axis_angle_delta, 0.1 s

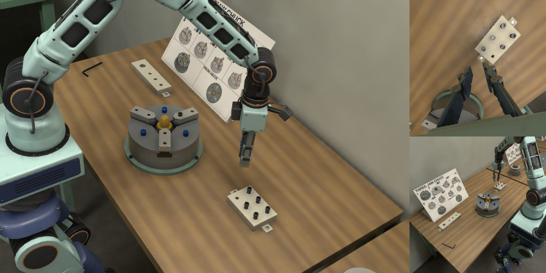R 483 -254 139, 0 0 -100, -58 -81 0, 27. Base. Camera -210 -955 1049, 47 59 -66, 82 -56 8

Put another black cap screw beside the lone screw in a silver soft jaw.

position: 0.5 -2.9 -3.3; rotation: 0.01 -0.02 1.00 23.0
base: 0.0 0.0 0.0
